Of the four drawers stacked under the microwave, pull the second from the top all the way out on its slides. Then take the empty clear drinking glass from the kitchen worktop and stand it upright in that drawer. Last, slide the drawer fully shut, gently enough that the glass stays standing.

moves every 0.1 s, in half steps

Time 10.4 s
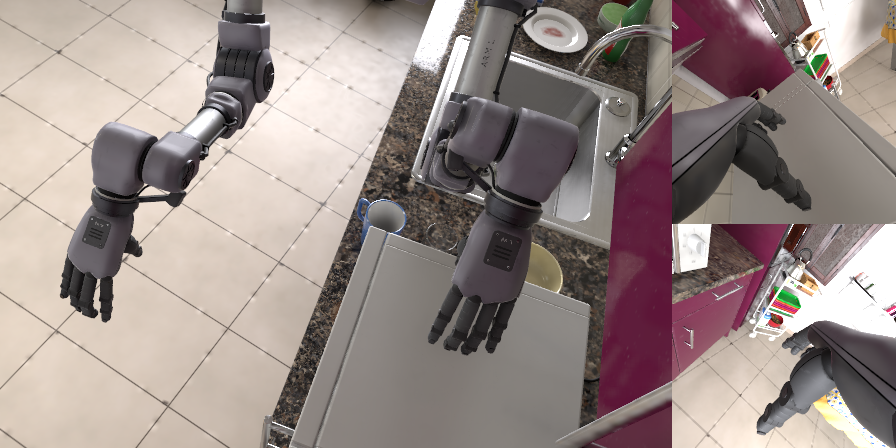C556 R443719358500600500468500405096t515488623i526605624m505606625r484606622l460602603e484692451 L560666334500600500532500595096t515512623i526395624m505394625r484394622l460398603e573682404

hold
R501506504500504494500t500503501i500497501m500496500r500496500l501497501 L496500498499502501500
R502516509501510486500t500507501i499493501m500493500r501493500l501495503 L487500495494504505500
R506532516500520476500t500510501i499490501m500490500r501490500l501493503 L479502492491506508500
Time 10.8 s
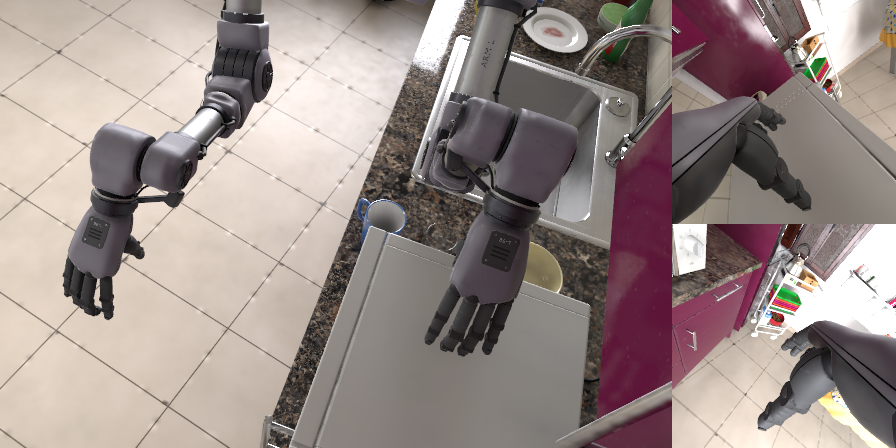C556 R444721359506600500464502407092t515493624i525599626m505601625r484600622l461598605e484692452 L559666333498600497533503594096t515512623i526395624m505394625r484394622l460398603e573682404

R508544523499528466500t500511500i499490500m500490500r501490500l501494503 L472502490490510512500
R510552529499534457500t500510500i499491500m500489500r501490500l501495502 L462494491487514515500
R513554529499536455500t500510500i499490500m500489500r501490500l501494502 L455484495487516518500
R516558532499536452500t500510500i499490500m500489500r501490500l502492502 L448474499488518519500
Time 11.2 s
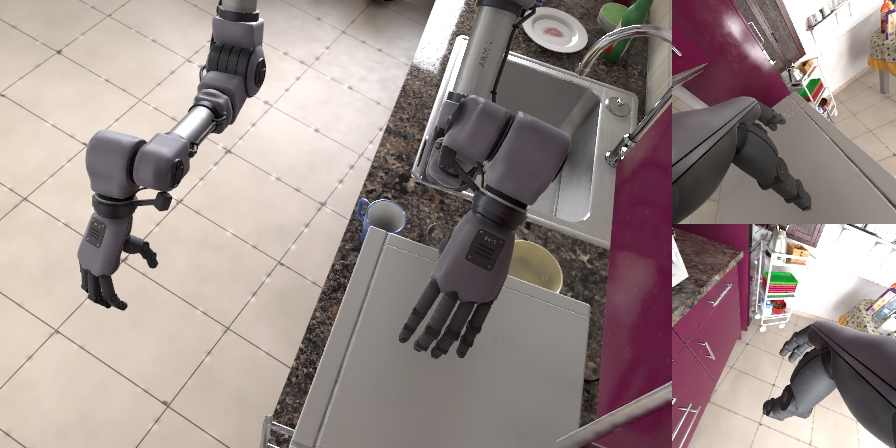C556 R448731365535594494445515418065t515506624i524586626m505587625r486587622l463590608e480696458 L550664331486599490542515590096t515512623i526395624m505394625r484394622l460398603e572684406

R517560533499536452500t500511500i499490500m500489500r501489500l502491501 L447468505489520518500
R517558533500536453500t500505500i499495500m500497500r501494500l502492501 L449464509491520517500
R519558532500538453500t500509500i500497500m500498500r500495500l502492500 L447460511494520517500
R519556532499538455500t500499500i500498500m500498500r500499500l500499500 L450462514495520515500
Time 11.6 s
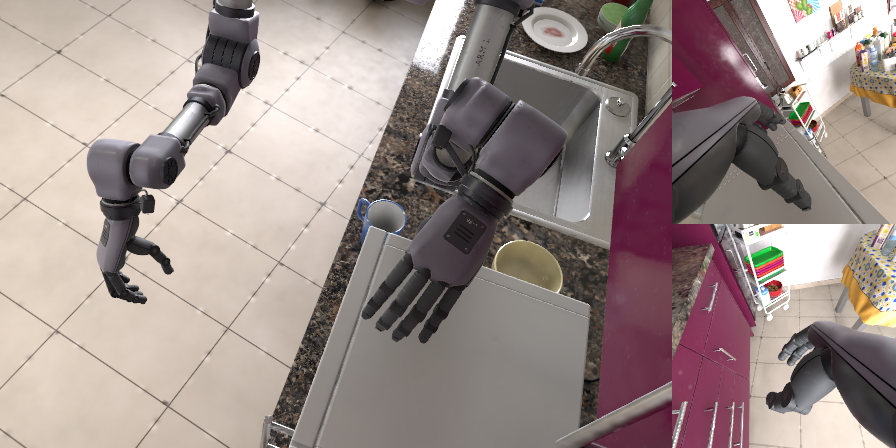C556 R453743371561577481434536434048t515516624i523579626m505580625r486578622l465579609e477700468 L539657333474596487552525582096t515512623i526395624m505394625r484394622l460398603e569682405

R518556535500538453500t500501500i500496500m500495500r500497500l500498500 L451462512495520515500
R520556536500538453500t500502500i500498500m500499500l501497500 L451460512495520515500
R521556535502538455500t501517497i499492498m500497499 L450460514495520515500
R523556533502538455500t500501500i500499500m500498500l500499500 L453462514495518515500
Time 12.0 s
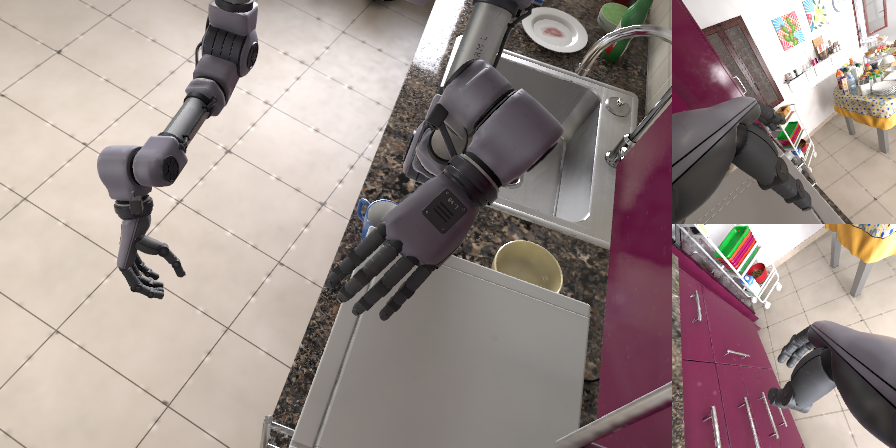C556 R458754377575554463434559453035t516524623i523573625m505576625r487576622l466576609e476702479 L528649336462592488560534573096t515512623i526395624m505394625r484394622l460398603e565680403

R523554536502536455500t500502500i500498500l500499500 L456462514495518513500
R523554536500536456500t499493501i500503500 L461466511497516511500
R525554536500538453500i500501500 L464472508497514511500
R525554536502540455500t500497500 L473478506497510508500
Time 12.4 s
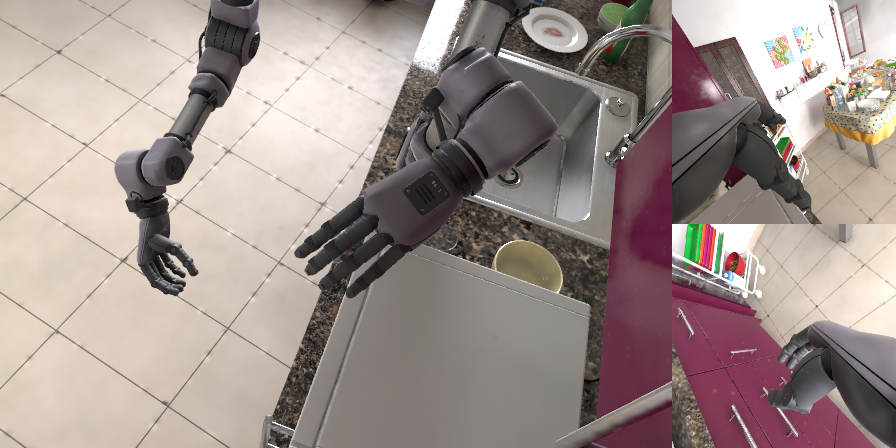C556 R463764384577529443447579469042t515519624i523575625m505575625r487576622l466576609e476704488 L520642338454588490564541565096t515512623i526395624m505394625r484394622l460398603e562677402

R527554538502540455500t500499500 L479484506498508507500
R527550538502538455500 L488490505498506504500
R528550537502538455500 L496496501
R528548537505538455500
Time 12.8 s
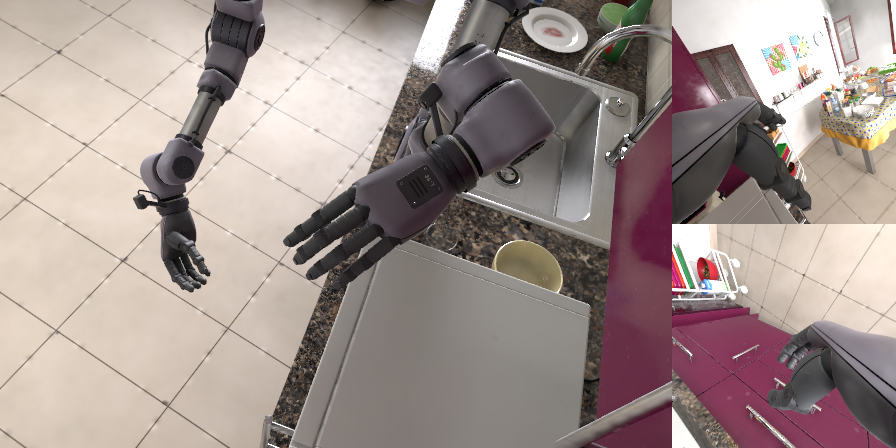C556 R468773390564507423468593482042t515518624i523575625m505575625r487576622l466576609e478704495 L517640339452587491565543562096t515512623i526395624m505394625r484394622l460398603e560676401

R531548537505540455500
R531544537505538458500
R530542535504536461500
R524534526504530466500
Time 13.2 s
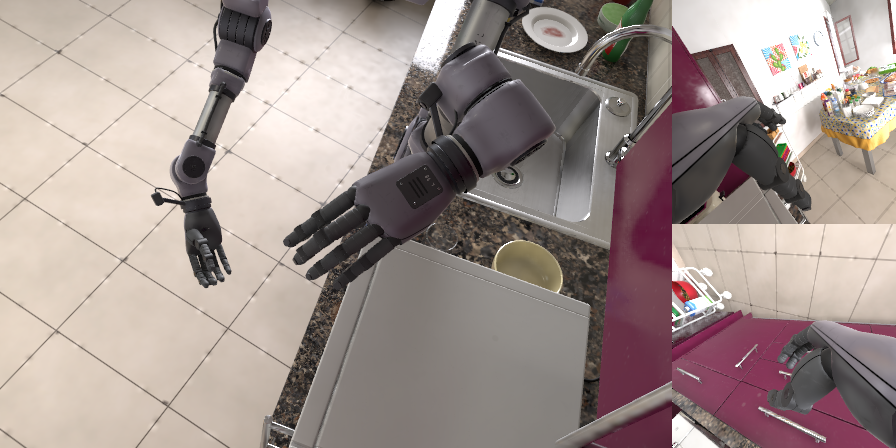C556 R473782397541494409494599490042t515518624i523575625m505575625r487576622l466576609e481704499 L517640339452587491565543562096t515512623i526395624m505394625r484394622l460398603e560676401

R519526521504524475500
R511514512502514485500
hold
hold
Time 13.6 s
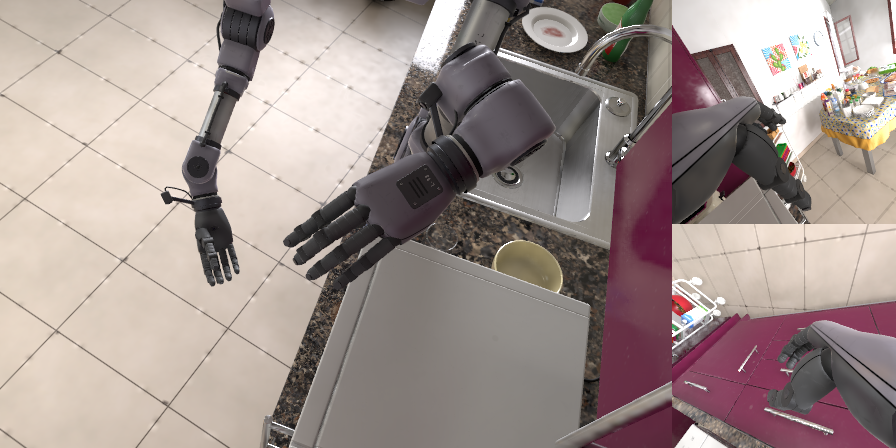C556 R475784399532491406503600492042t515518624i523575625m505575625r487576622l466576609e482704500 L517640339452587491565543562096t515512623i526395624m505394625r484394622l460398603e560676401

hold
hold
B500499502
B501495508
B501489516
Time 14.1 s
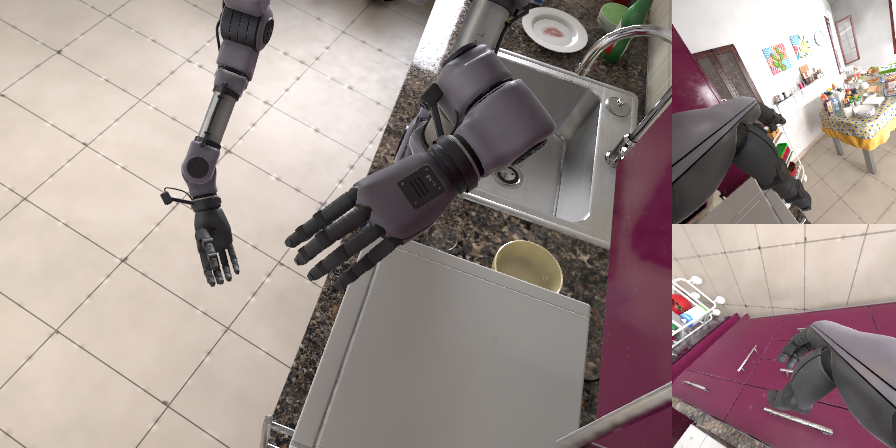C556 R475784399533491406503600492042t515518624i523575625m505575625r487576622l466576609e482704499 L518640339452587491565543563096t515512623i526395624m505394625r484394622l460398603e561676402

B502483525
L499500501 B503477533
B504472541
B504468548
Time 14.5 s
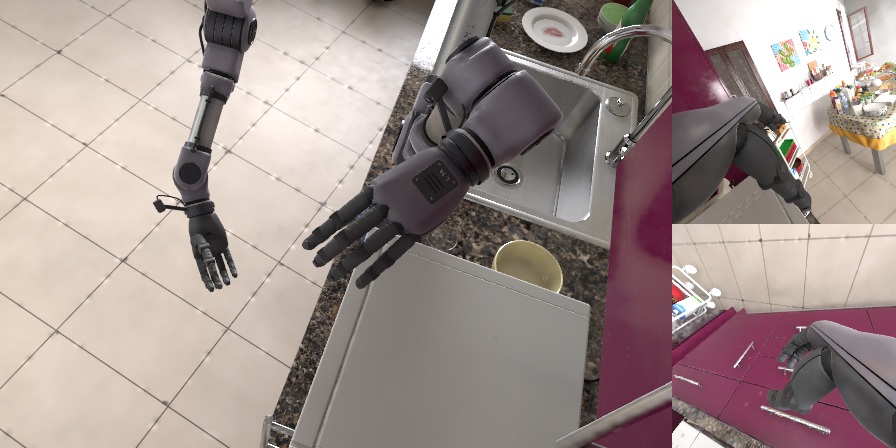C556 R474784395541491409503600492042t515518624i523575625m505575625r487576622l466576609e472704496 L523640339453587486559543568096t515512623i526395624m505394625r484394622l460398603e559676406

B505463556
B506459561
B507454567
B508451572
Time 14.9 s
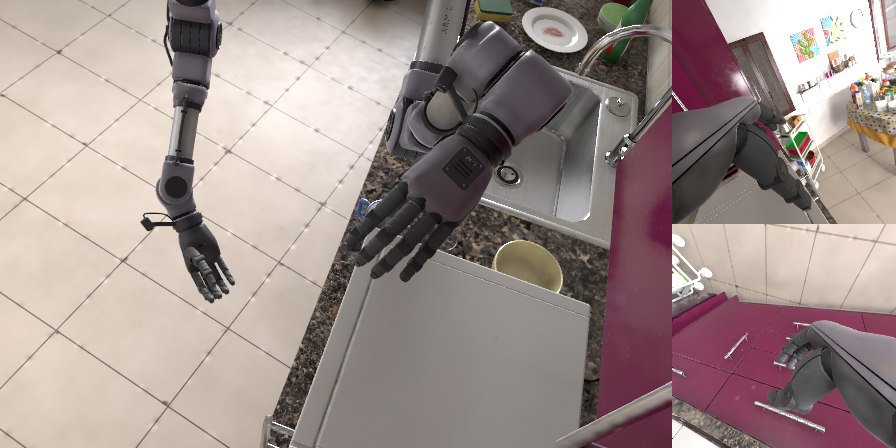C556 R474784388556491417505600493042t515518624i523575625m505575625r487576622l466576609e455704488 L532640342456587479546543577096t515512623i526395624m505394625r484394622l460398603e557676414

B508449577
B509446581
B510444583
B510442586
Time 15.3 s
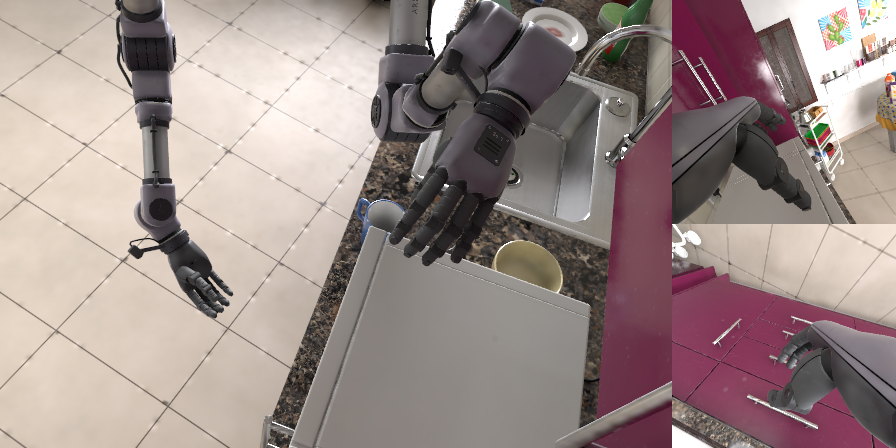C556 R476784380573491432506600494042t515518624i523575625m505575625r487576622l466576609e435704472 L543640347461587469528543586096t515512623i526395624m505394625r484394622l460398603e551676423

B510441589
B510442588
B511441589
B511441588
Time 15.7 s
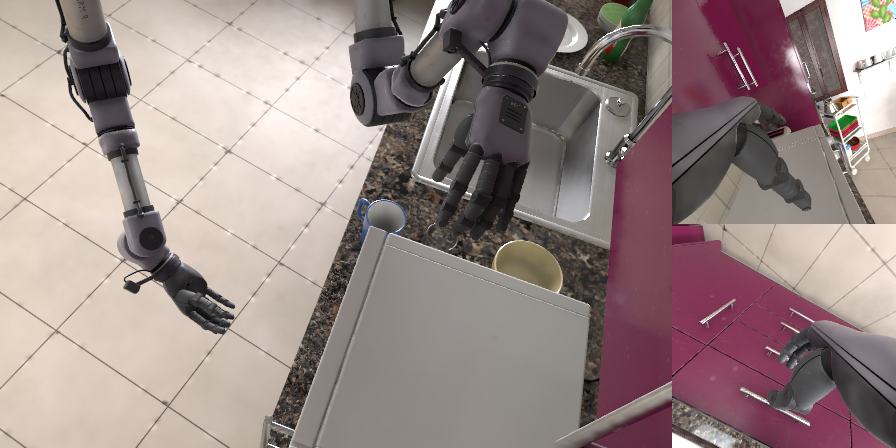C556 R481784371588491453508600496042t515518624i523575625m505575625r487576622l466576609e418704450 L553640356470587460505543590096t515512623i526395624m505394625r484394622l460398603e542676431

B510443585
B509445581
B509447579
B508450575
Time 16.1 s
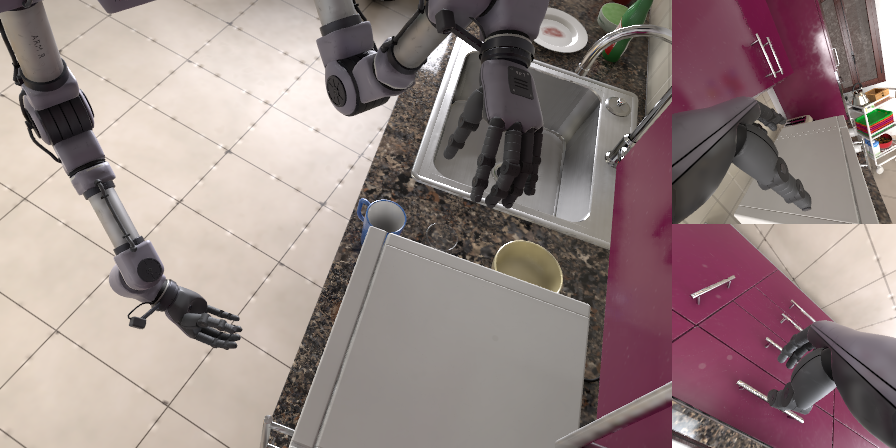C556 R487784364596491475508600498042t515518624i523575625m505575625r487576622l466576609e407704426 L561640366481587454484543589096t515512623i526395624m505394625r484394622l460398603e532676437

B507454569
B506457566
B506460560
B505465551
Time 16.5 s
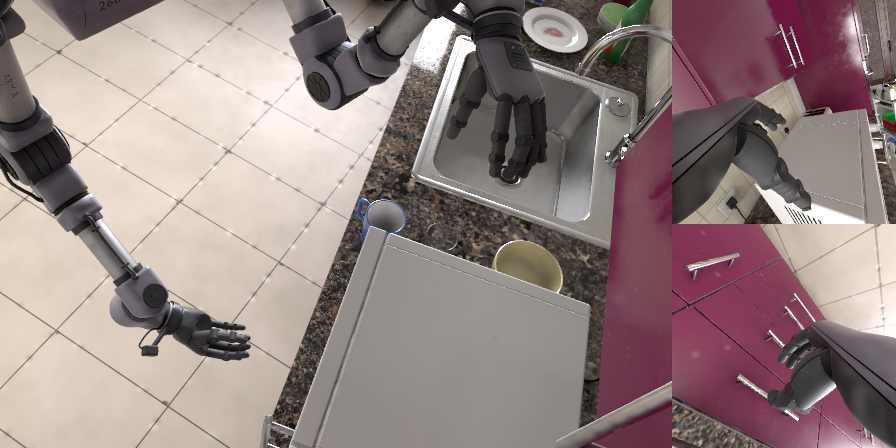C556 R493784359599491493509600499042t515518624i523575625m505575625r487576622l466576609e403704405 L565640376490587452467543584096t515512623i526395624m505394625r484394622l460398603e524676440

B504471543
B503476536
B502481528
B502487520
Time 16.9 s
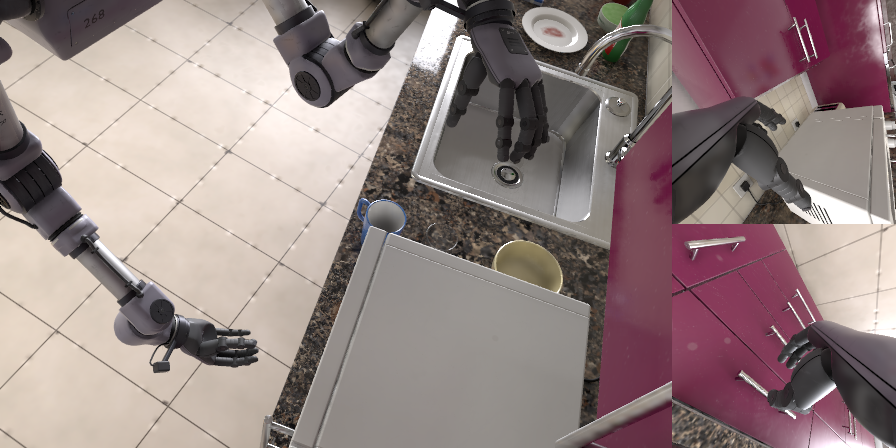C556 R497784357600491504509600500042t515518624i523575625m505575625r487576622l466576609e402704393 L566640381495587451459543580096t515512623i526395624m505394625r484394622l460398603e518676440

B501492512
hold
hold
hold
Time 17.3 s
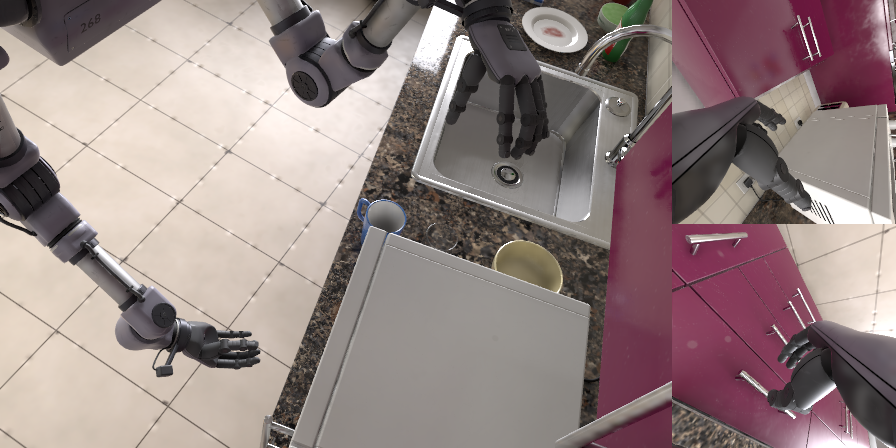C556 R497784356599491506509600500042t515518624i523575625m505575625r487576622l466576609e402704391 L567640382496587451457543579096t515512623i526395624m505394625r484394622l460398603e517676440

hold
hold
hold
R500506500 L500506500
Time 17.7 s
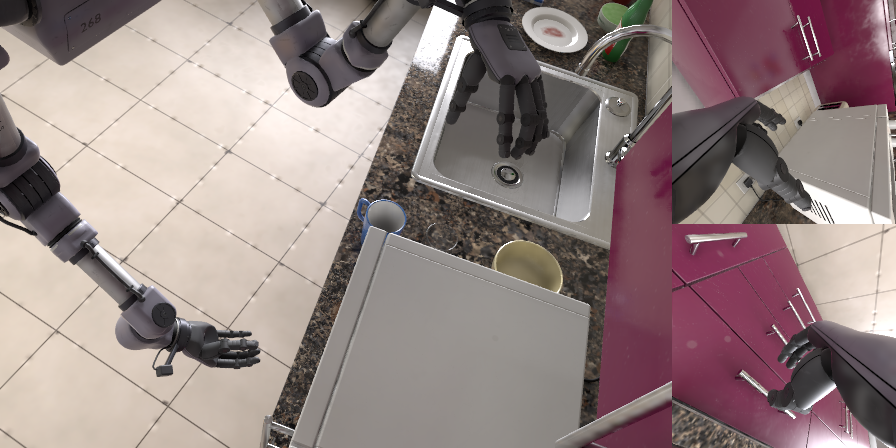C556 R497784357599491506509600500042t515518624i523575625m505575625r487576622l466576609e402704391 L567640382496587451457543579096t515512623i526395624m505394625r484394622l460398603e517676440

R500516500e500516500 L500516500e500516500
R500528500e499532502 L500530500e501530498
R500540500e499542502 L500542500e501542498
R500552500e506544494 L500550500e496548502
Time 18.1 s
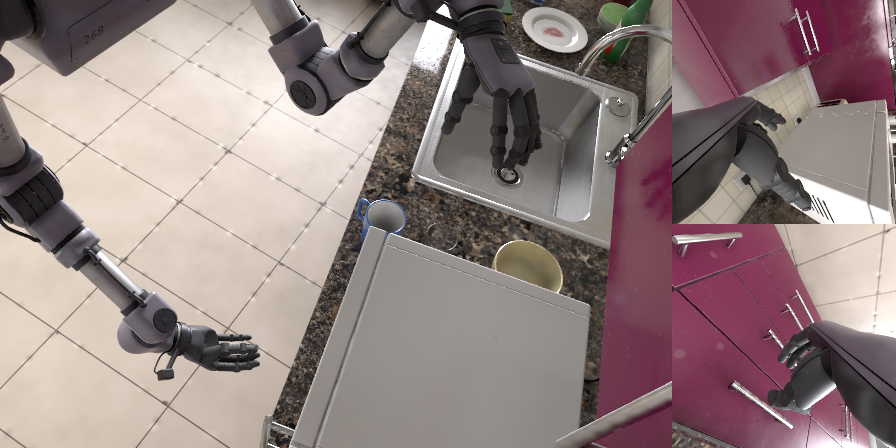C556 R497791357599491506509600500042t515518624i523575625m505575625r487576622l466576609e402709390 L567647382496587451457543579096t515512623i526395624m505394625r484394622l460398603e517681440

R500556500e508546491 L500554500e495552504
R500548500e503544495 L500548500e499546502
R500544500e500544500 L500544500e500544500
R500542500e499544502 L500544500e500544500
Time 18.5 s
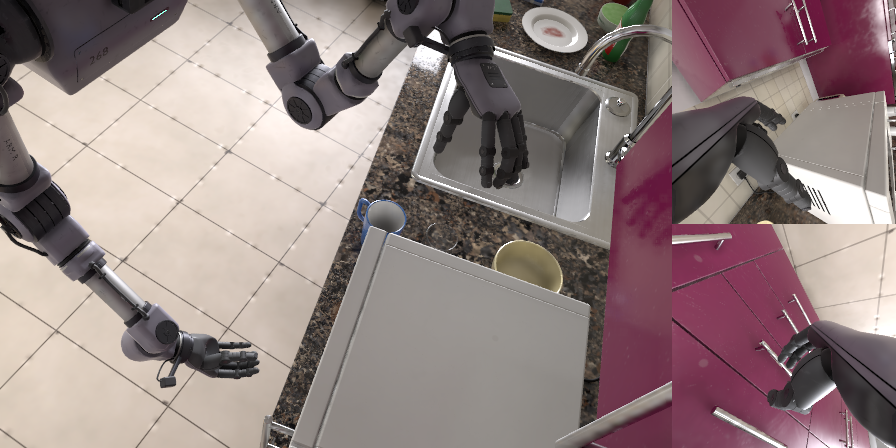C556 R498801356599491506509600500042t515518624i523575625m505575625r487576622l466576609e403718389 L567657382496587451457543579096t515512623i526395624m505394625r484394622l460398603e517691441

R500544500e500544500 L500544500e500544500
R499546502e500544500 L500544500e500544500
R500542500e500544500 L500542500e500542500
R500540500e499542502 L500540500e500542500
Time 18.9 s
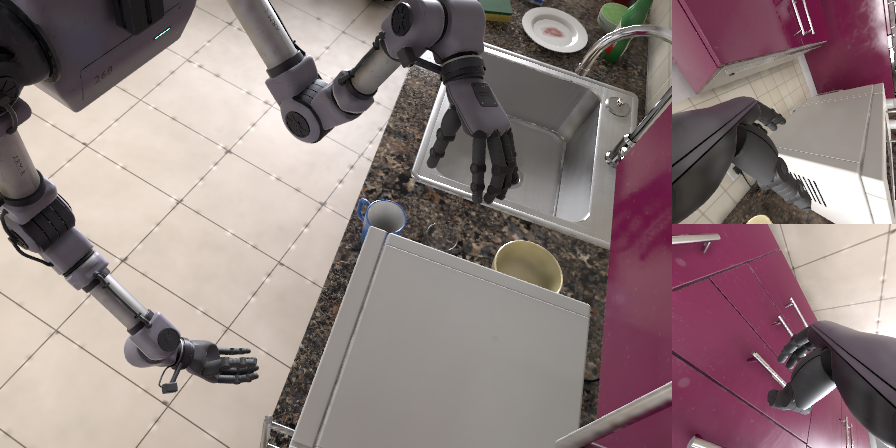C556 R498810357599491506509600500042t515518624i523575625m505575625r487576622l466576609e403727389 L567666382496587451457543579096t515512623i526395624m505394625r484394622l460398603e517700441

R500542500e500542500 L500542500e500542500
R500542500e500542500 L500542500e500542500
R500542500e499544502 L500542500e500544500
R500540500e498544503 L500540500e501542498
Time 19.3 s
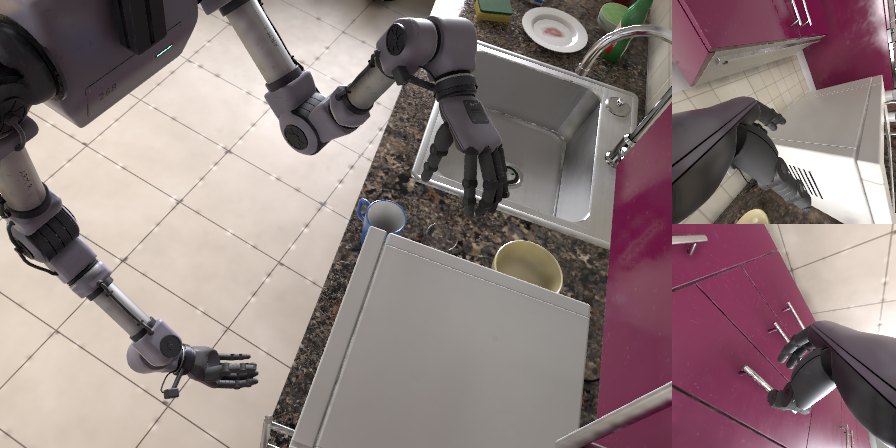C556 R497819357599491506509600500042t515518624i523575625m505575625r487576622l466576609e403736389 L567675382496587451457543579096t515512623i526395624m505394625r484394622l460398603e517709441

R499536502e494544506 L500536500e504540498
R500526500e492536509 L500526500e507530497
hold
hold
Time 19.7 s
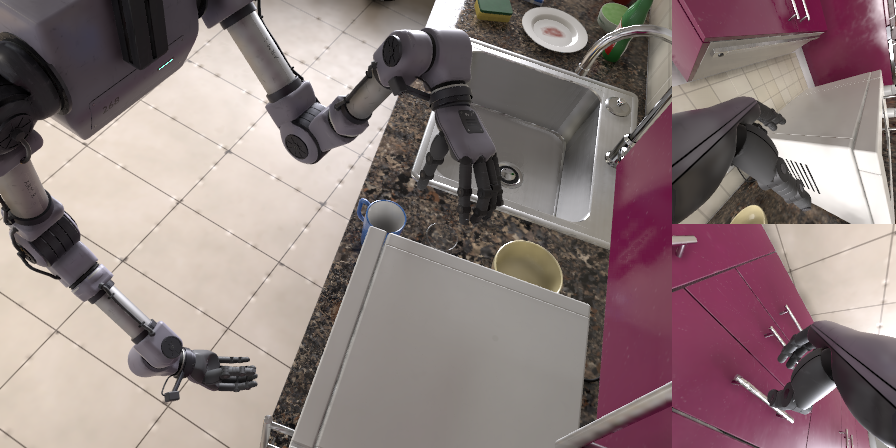C556 R497823357599491506509600500042t515518624i523575625m505575625r487576622l466576609e402743391 L567679382496587451457543579096t515512623i526395624m505394625r484394622l460398603e518715440

hold
hold
hold
E498500
E483500
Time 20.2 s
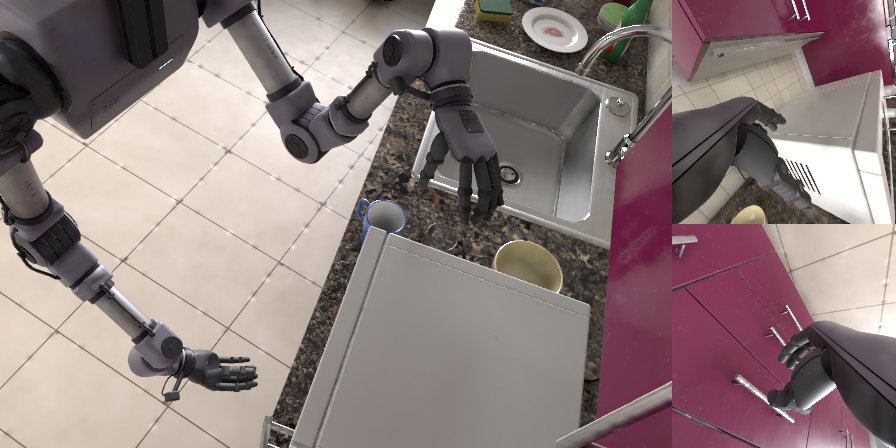C556 R497823357599491506509600500042t515518624i523575625m505575625r487576622l466576609e402743391 L567679382496587451457543579096t515512623i526395624m505394625r484394622l460398603e517715440

E455500
E419500
E387500
E367500
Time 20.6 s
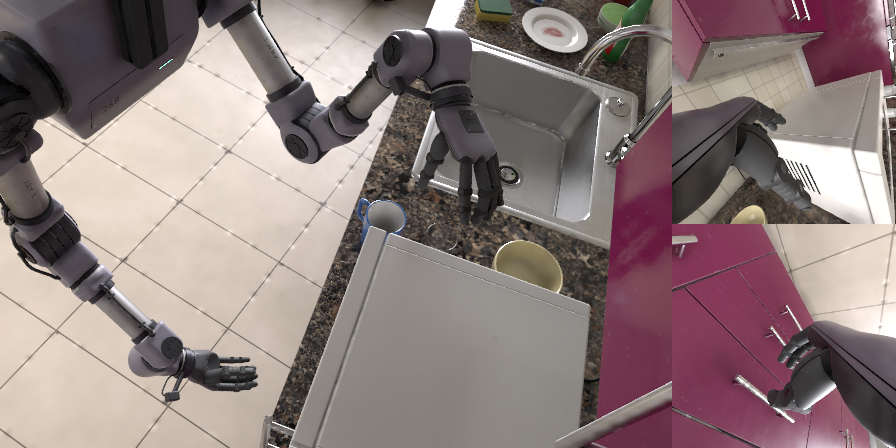C556 R497823357599491506509600500042t515518624i523575625m505575625r487576622l466576609e402743391 L567679382496587451457543579096t515512623i526395624m505394625r484394622l460398603e517715440

E362500
E371500
E396500
E432500
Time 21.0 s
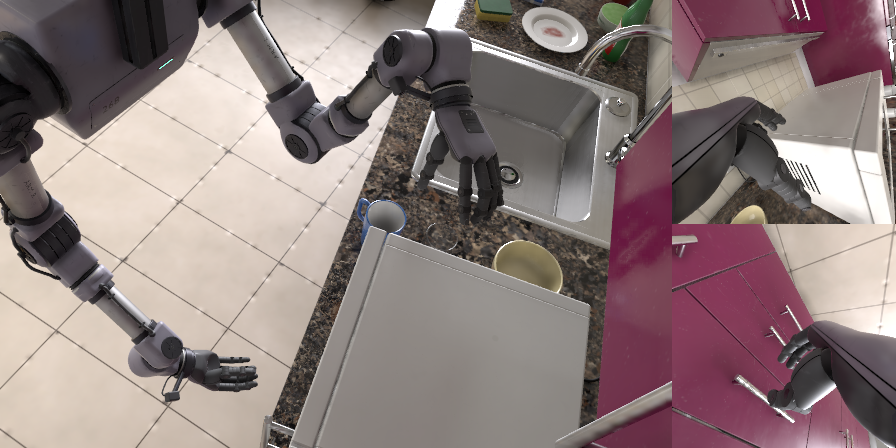C556 R497823357599491506509600500042t515518624i523575625m505575625r487576622l466576609e402743391 L567679382496587451457543579096t515512623i526395624m505394625r484394622l460398603e517715440

hold
hold
hold
hold
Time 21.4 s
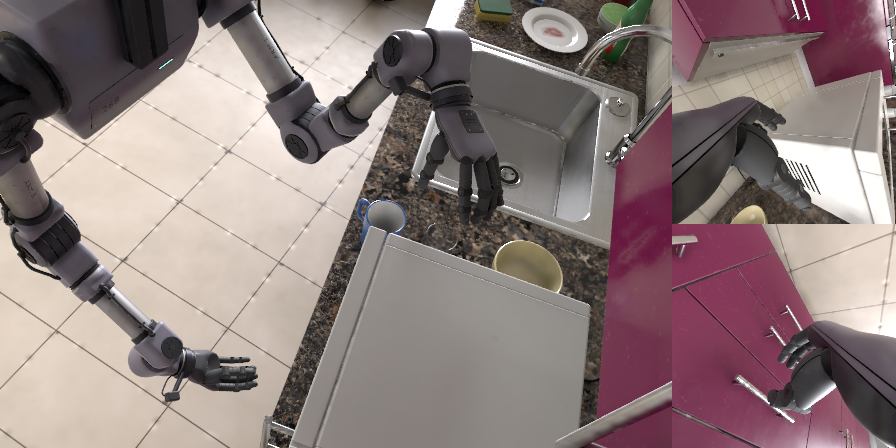C556 R497823357599491506509600500042t515518624i523575625m505575625r487576622l466576609e402743391 L567679382496587451457543579096t515512623i526395624m505394625r484394622l460398603e517715440

hold
hold
R520498503t500501500i500499500m500499500r500499500l500499500 Lt500499500i500501500m500501500r500501500l500501500
R541496506500498500500t500504500i500495500m500495500r500495500l501496500 Lt500496501i500504501m500505500r500505500l501503502
R562494506t500505500l501495500 Lt500493502i500504501m500504500
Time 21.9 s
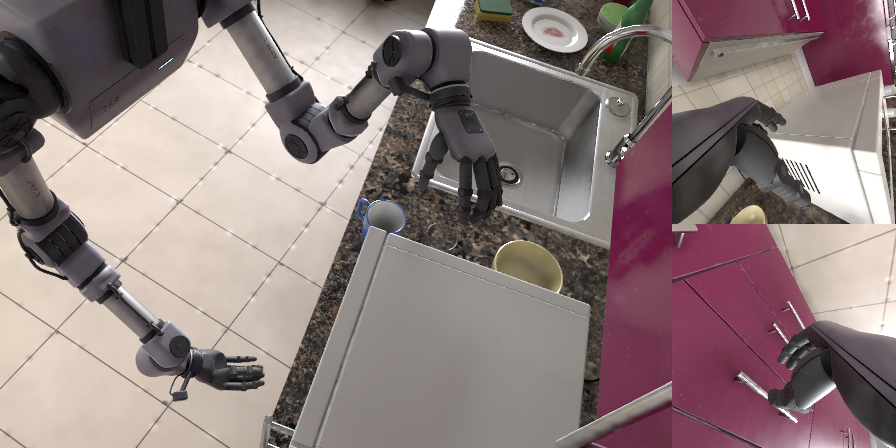C556 R503823357599491507509600500037t515520624i523572625m505572625r487573622l466573609e405743391 L567679382496587451457543579096t515509624i526397625m505397625r484397622l461400604e517715440

R571494507500498500500i500495500m500495500r500495500l501495500 Lt500497501m500503500
R574494508500498500500t500504500i500495500m500495500r500495500l501495500
R574494508t500504500i500495500m500495500r500495500l501495500
R562496506t500504500i500495500m500495500r500495500l501495500 Lt500501500
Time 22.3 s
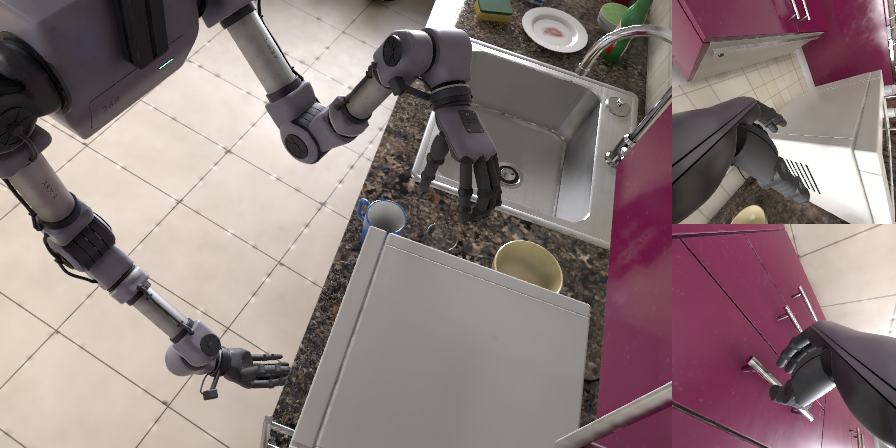C556 R518821359599491508509600501026t515525624i522566625m505566625r487567622l468567609e418742389 L567679382496587451457543579093t515507625i525399626m505398625r484399622l461401605e517715440

R549496505t500504500i500495500m500495500r500495500l501495500
R527498502t500504500i500495500m500495500r500495500l501495500
R509500501500500500500t500504500i499495500m500495500r500494500l501495500
R500500500t500504500i499495500m500495500r500494500l501495500
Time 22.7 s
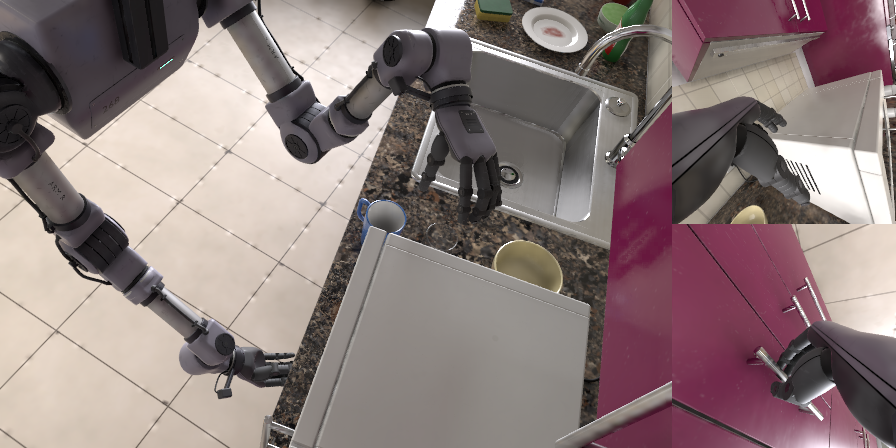C556 R523821359599491508509600501015t515530624i522560626m505560625r488560622l469560609e424741388 L567679382496587451457543579094t515508624i525399626m505398625r484399622l461401605e517715440

Rt500504500i499494500m500495500r501494500l501495500
Rt500505500i499494500m500495500r501494500l501495500
Rt500505500i499494500m500494500r501494500l501494500
Rt500501500i500497500m500499500r500495500l501495500
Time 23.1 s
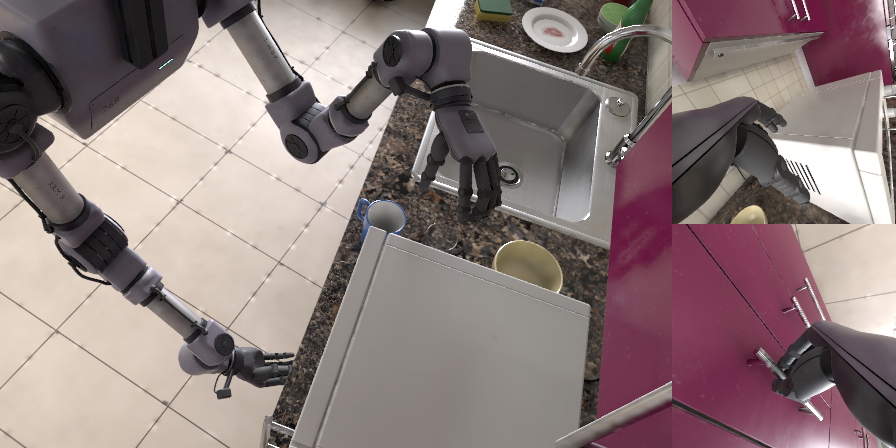C556 R522821359599491508509600501006t515533625i521553626m505555627r489554623l471554610e424741388 L567679382496587451457543579094t515508624i525399626m505398625r484399622l461401605e517715440

Rt501512496i500494497m500496497r500497499l501496500
Rt502524490i499489494m500493495r500495498
Rt504532485i499486492m500491495r501493497
Rt504530486i499487494
R496500501m500490495l500499500
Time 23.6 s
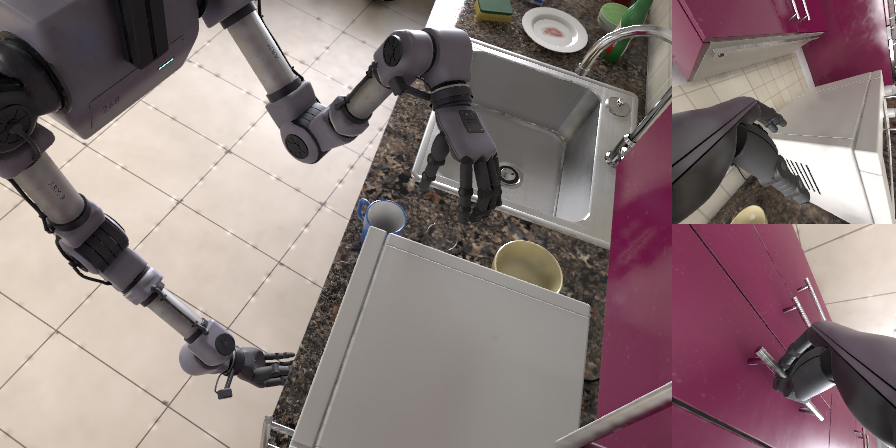C556 R523821359599491508509600500002t515536624i521550624m505555625r489554623l471551610e424741388 L567679382496587451457543579094t515508624i525399626m505398625r484399622l461401605e517715440

R483500507
R464502512i499487494r501492497
R437502520m500489495r501492496
R411504530t503529486i499483492r501492497
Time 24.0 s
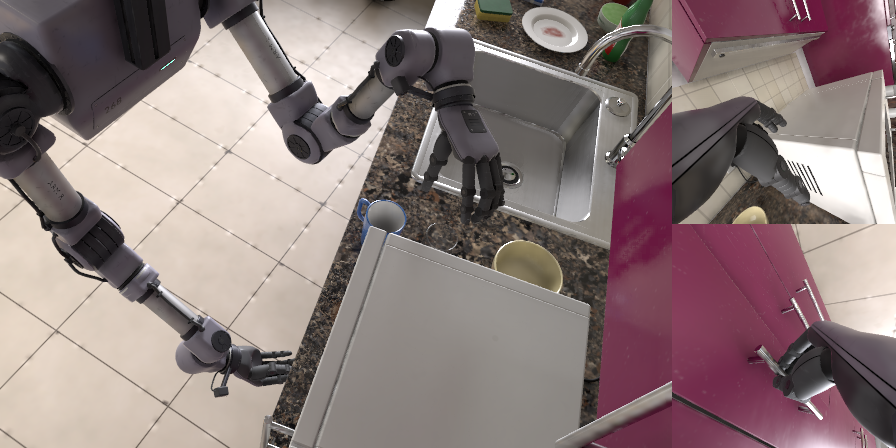C556 R520820360599491508510600499003t516538623i521553625m505557626r488556623l471550610e419742391 L568678382496587451457543579094t515508624i525399626m505398625r484399622l461401605e518715440

R384506539
R379504541i499484493m500489495r501493497
R384502539
R387502535t504530486i499487494m500492496
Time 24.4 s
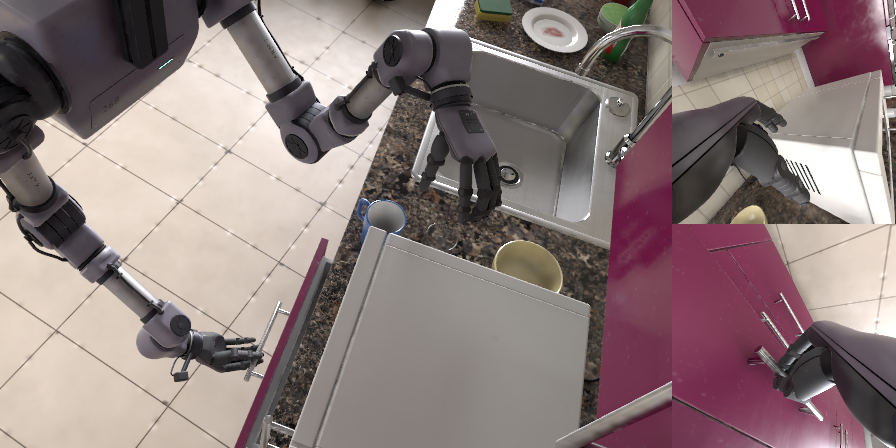C556 R498821367599491508509600500002t515536624i521551625m505555626r489554622l471550610e400742400 L567679382496587451457543579094t515508624i525399626m505398625r484399622l461401605e517715440

R385502536
R382502537r500495498 L499504503
R378502539501500497500 L507516508501498504500
R378502539 L517530515504498509500
